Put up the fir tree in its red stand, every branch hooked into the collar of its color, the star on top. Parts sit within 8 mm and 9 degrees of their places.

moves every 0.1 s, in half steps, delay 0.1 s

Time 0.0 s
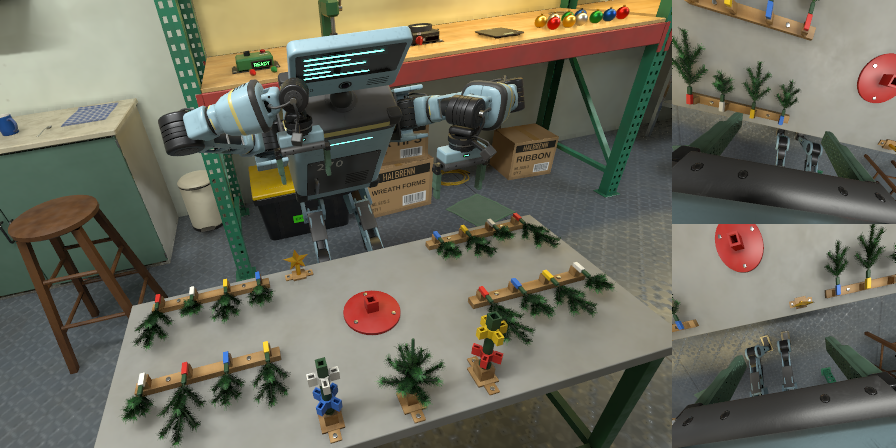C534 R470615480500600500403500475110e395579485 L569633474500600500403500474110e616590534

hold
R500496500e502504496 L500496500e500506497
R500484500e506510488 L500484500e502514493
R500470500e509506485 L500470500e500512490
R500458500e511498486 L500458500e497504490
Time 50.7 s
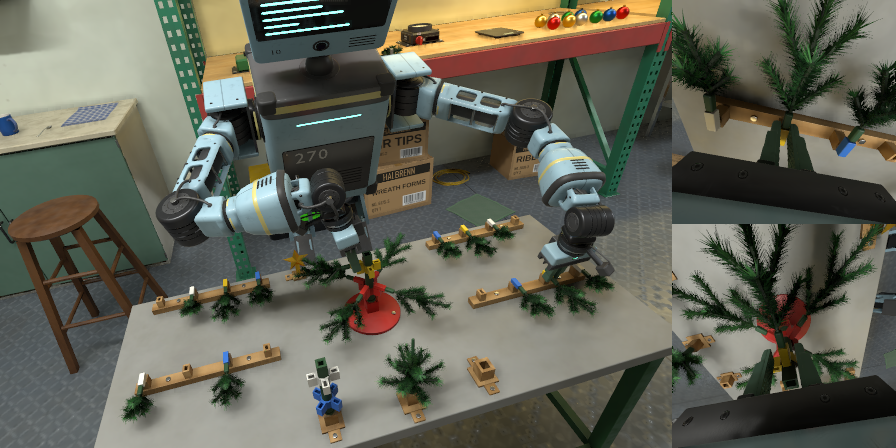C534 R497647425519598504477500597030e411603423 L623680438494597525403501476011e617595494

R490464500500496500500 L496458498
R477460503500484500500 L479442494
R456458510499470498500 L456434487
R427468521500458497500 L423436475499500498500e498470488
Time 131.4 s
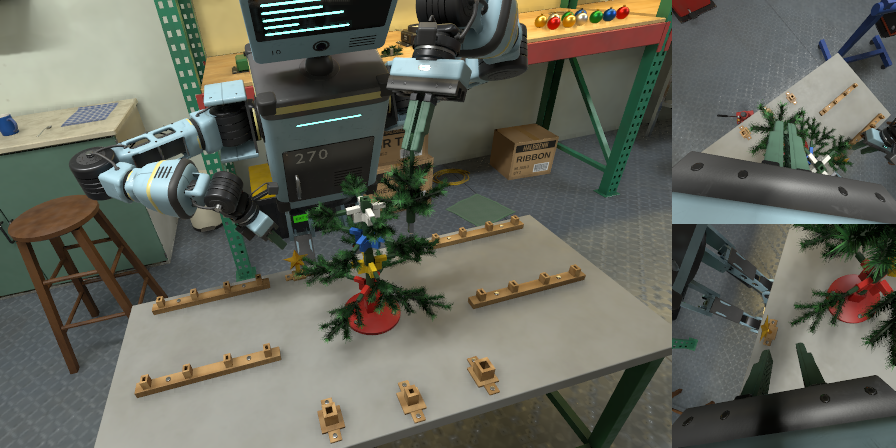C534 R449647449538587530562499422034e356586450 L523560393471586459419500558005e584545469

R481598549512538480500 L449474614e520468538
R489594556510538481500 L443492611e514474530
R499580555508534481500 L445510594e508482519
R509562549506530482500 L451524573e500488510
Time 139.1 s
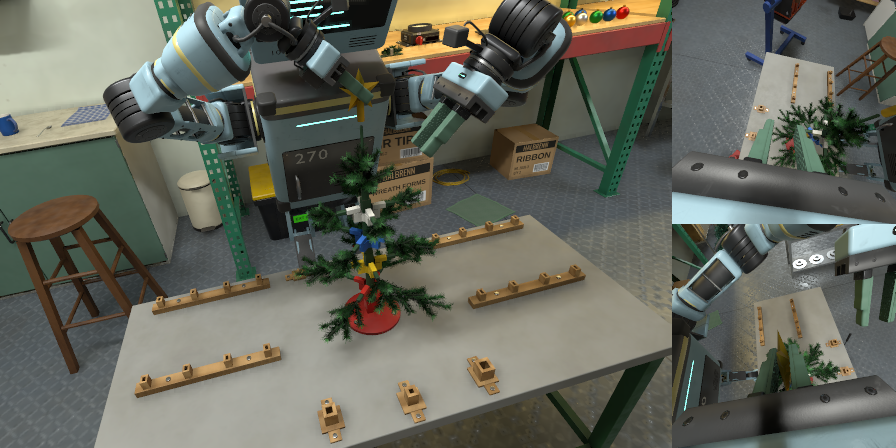C534 R510550428569571516523499403015e405547429 L528563393434574486479500598029e586559464

R500504500
R502508499501502502500
R502510499503502503500
R502510499
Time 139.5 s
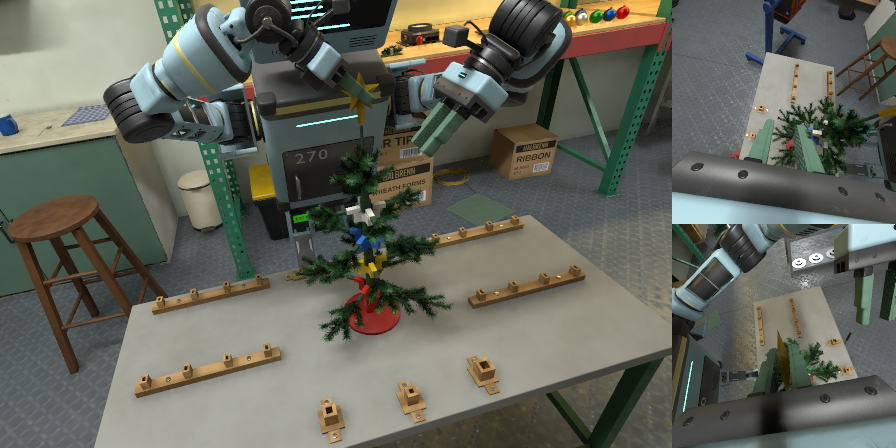C534 R510552428568572515523500403015e405547429 L528563393434574486479500598029e586559464

R500510500
R500512500
R500512500
R500512500
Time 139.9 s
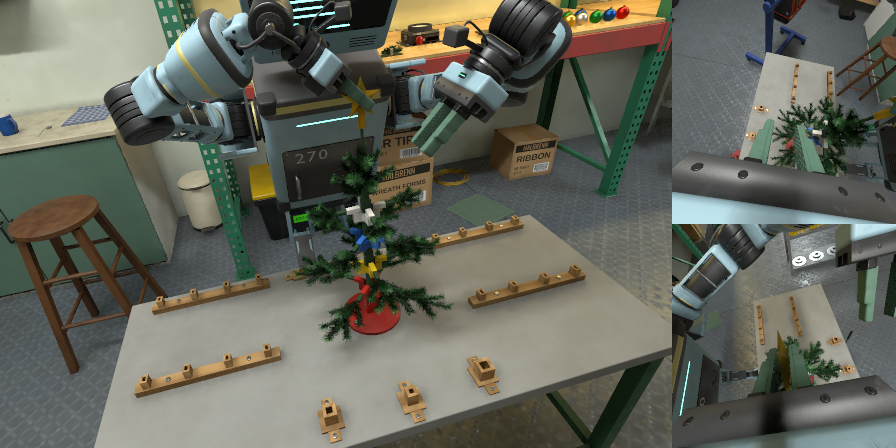C534 R510554427568572516523500403015e405548428 L528563393434574486479500598029e586559464

R500510500
R500510500
R500510500
R500512500
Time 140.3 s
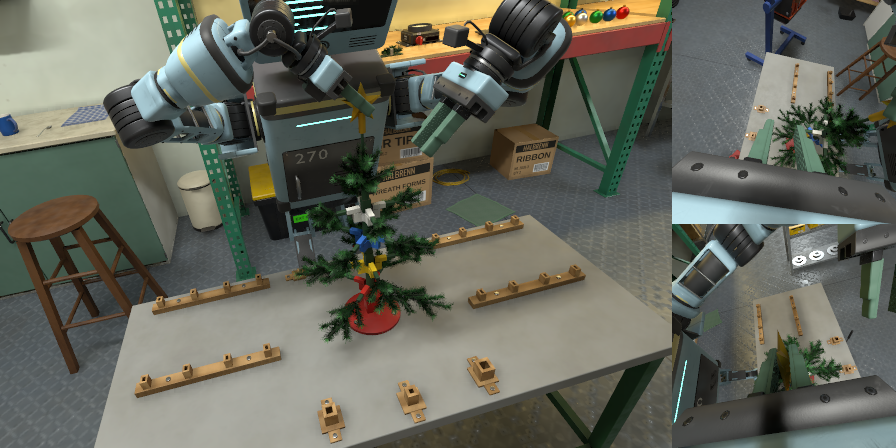C534 R510557428568572516523500403015e404549428 L528563393434574486479500598029e586559464

R500512500
R500510500
R499510498
hold
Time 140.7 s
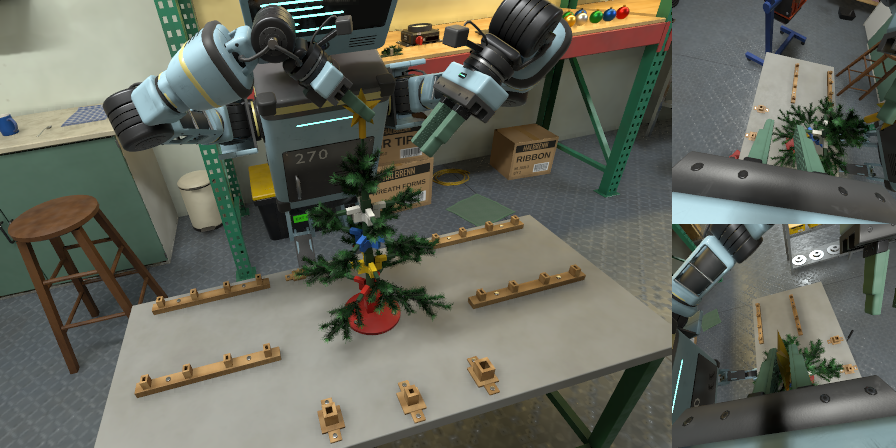C534 R510559428568572516523500403015e403550427 L528563393434574486479500598029e586559464

R500502500
hold
hold
R500502500500500500521
hold
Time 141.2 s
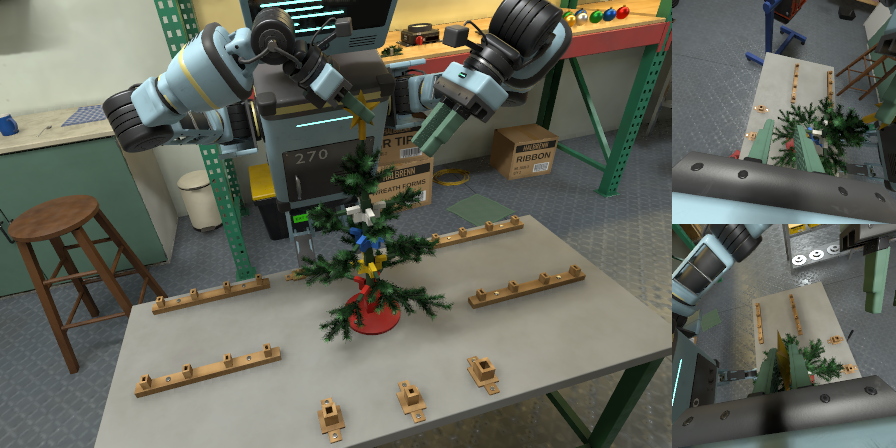C534 R510559427568572516523500403015e403551427 L528563393434574486479500598029e586559464

hold
hold
R497492500
R487474497
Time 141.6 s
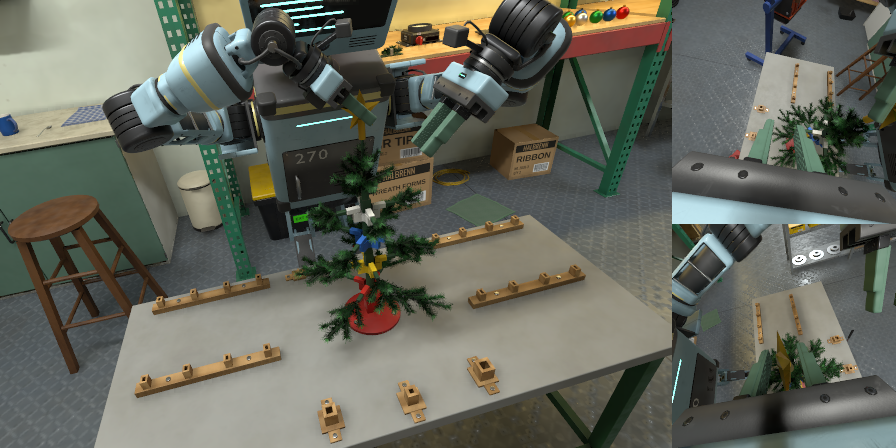C534 R510560427568572516523500403036e403551427 L528563393434574486479500598029e586559464

R478454495e493478511
R470436491e491470515
R461434490e489474514
R454448488
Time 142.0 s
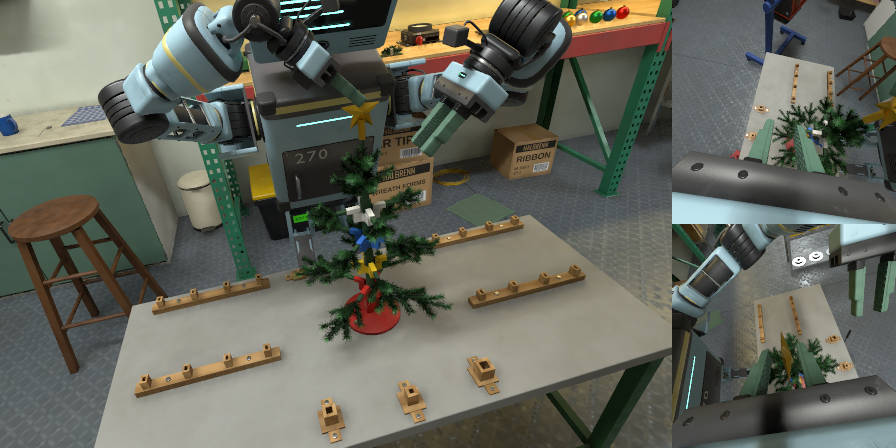C534 R504548426568572516522500403036e402547429 L528563393434574486479500598029e586559464

R440472484
R417498480502498499500
R400512476e423532516
R396514474e422532522
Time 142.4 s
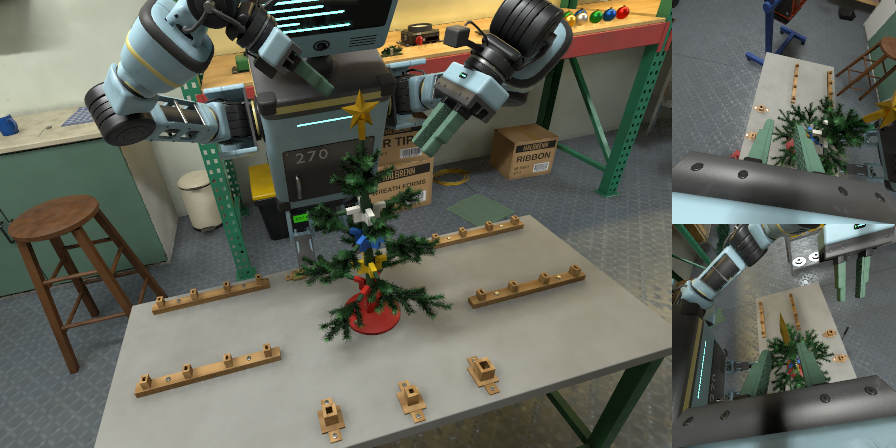C534 R489544423568571517523501403036e393548431 L528563393434574486479500598029e587559464

R404508477499500498500e434526523
R421504482
R443502487
R464502491
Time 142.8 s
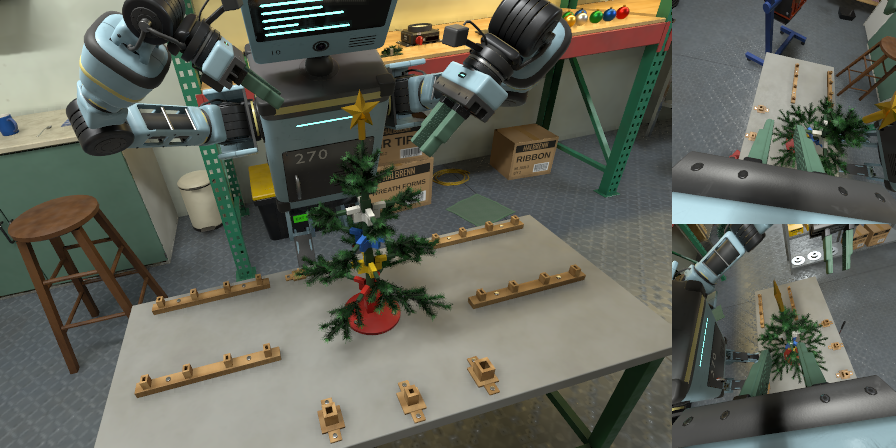C534 R471546419569571516523500403036e379554436 L527563393434574486479500598029e586559464

R482502494
R493500498
hold
hold
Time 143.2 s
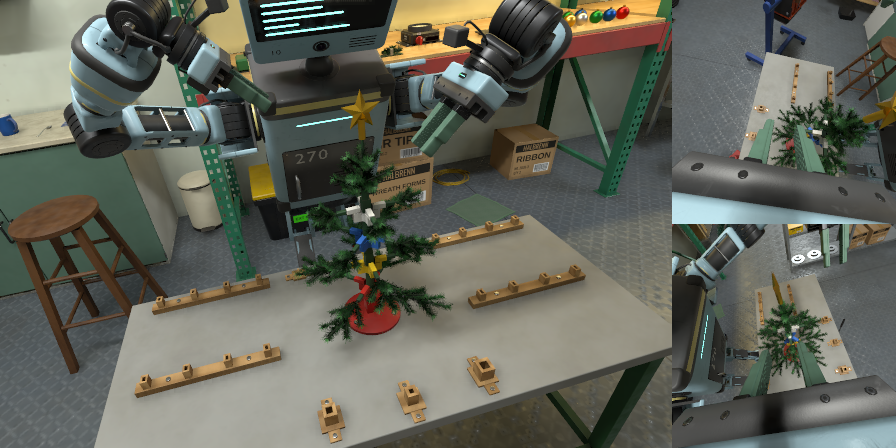C534 R465546417569571516523500403036e376556438 L528563393434574486479500598029e587559464

hold
hold
hold
R500500500
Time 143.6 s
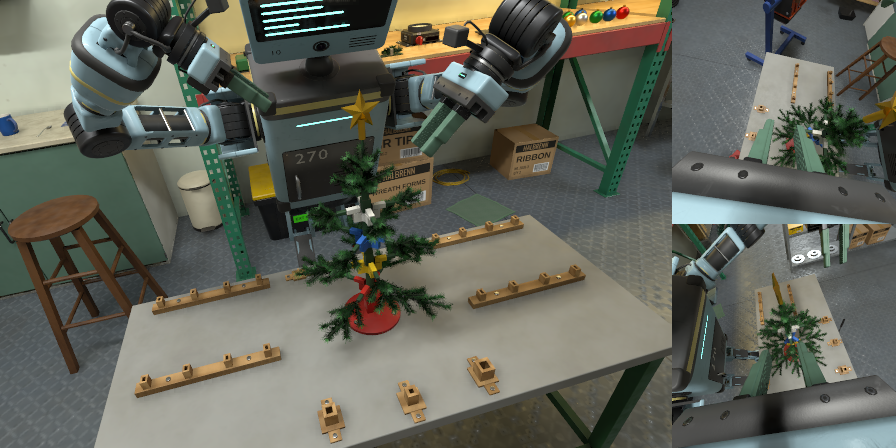C534 R465546417569571516523500403036e376556438 L528563393434574486479500598029e586559464

hold
hold
hold
hold
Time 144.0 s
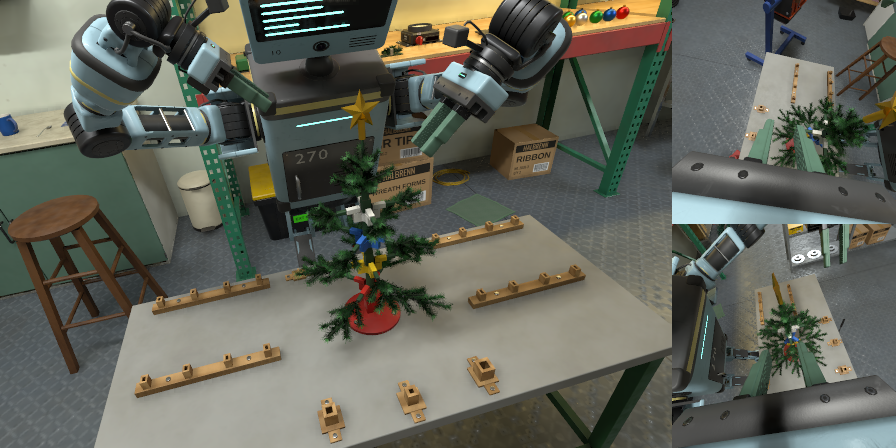C534 R465546417569571516523500403036e376556438 L528563393434574486479500598029e586559464

done
